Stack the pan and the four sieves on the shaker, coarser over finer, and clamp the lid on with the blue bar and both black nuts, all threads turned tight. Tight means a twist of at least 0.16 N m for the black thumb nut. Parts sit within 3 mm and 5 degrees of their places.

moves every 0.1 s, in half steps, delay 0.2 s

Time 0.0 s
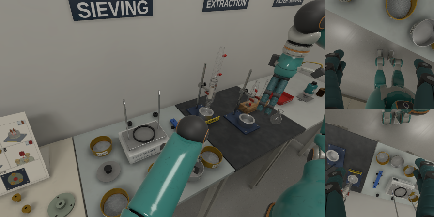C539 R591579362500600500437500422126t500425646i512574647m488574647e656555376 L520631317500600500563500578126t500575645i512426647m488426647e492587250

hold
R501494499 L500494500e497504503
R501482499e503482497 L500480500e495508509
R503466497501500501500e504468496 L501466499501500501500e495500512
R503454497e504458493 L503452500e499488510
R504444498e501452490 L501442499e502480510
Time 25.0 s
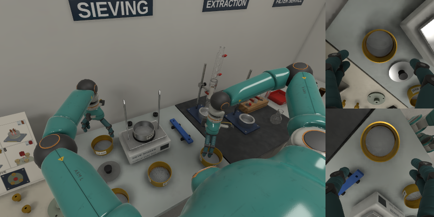C539 R560656377500600500483500401116t500433646i512566647m488566647e628574392 L431653389500600500596500472116t500567646i512435647m488434647e439593315

R517526496 L500532500
hold
hold
hold
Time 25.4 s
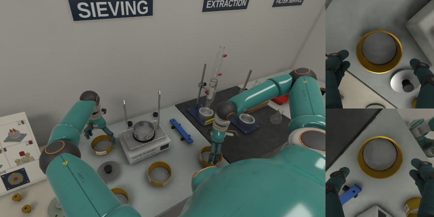C539 R566664376500600500483500401116t500433646i512566647m488566647e634578391 L431664389500600500596500472116t500567646i512435647m488434647e439600315

L499512501
L500528503
L500538503
L499538501
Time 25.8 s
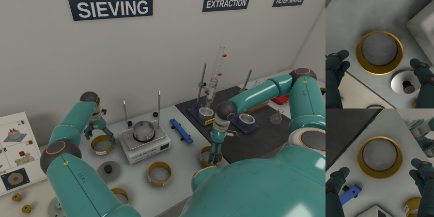C539 R566664376500600500483500401116t500433646i512566647m488566647e634579391 L431666389500600500596500472116t500567646i512435647m488434647e439600315

L500530500
L500520500
L500510500
L500504500
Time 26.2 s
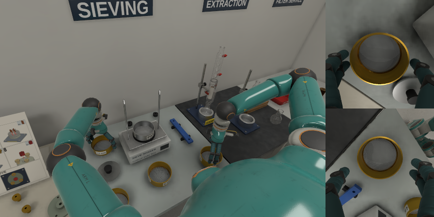C539 R566664376500600500483500401116t500433646i512566647m488566647e634579391 L431673389500600500596500472116t500567646i512435647m488434647e441604316

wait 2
Lt500496500i500503500m500503500
Lt500488500i500511500m500511500
hold
Lt500491500i500510500m500510500
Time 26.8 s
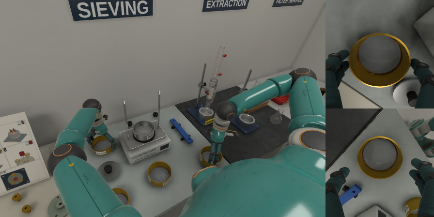C539 R566664376500600500483500401116t500433646i512566647m488566647e634579391 L431674389500600500596500472112t500565646i512436647m488436647e441605316

Lt500503500i500499500m500499500
Lt500496502i500503501m500503501
Lt500488502i500508501m500507501
Lt500486502i500510502m500510502
L500496500t500484500i500513500m500514500
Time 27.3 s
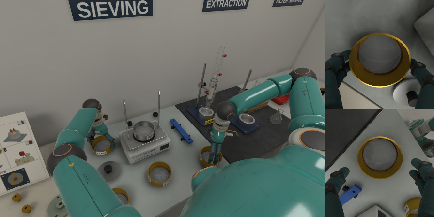C539 R566664376500600500483500401116t500433646i512566647m488566647e634579391 L431674389500600500596500472100t500560646i512442647m488443647e441605316

L500470500i500514500
L501436501
L507402507t500484501i500512501
L519386512499500501500m500512501
L537388522
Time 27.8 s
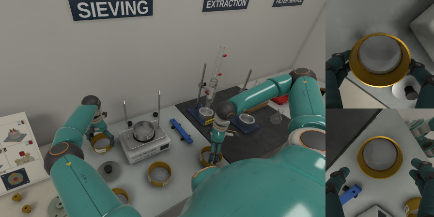C539 R566664376500600500483500401116t500433646i512566647m488566647e634579391 L431667390500600500596500472097t500559646i512444647m488444647e440601316

L554400532
L576426547
L594452557
L604478555
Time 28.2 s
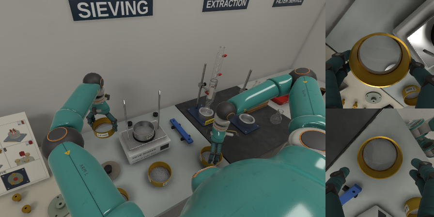C539 R566664376500600500483500401116t500433646i512566647m488566647e634579391 L437646393500600500596500472097t500559646i512444647m488444647e443589320

L610492545
L614500516
L613500488
L593500459501500499500
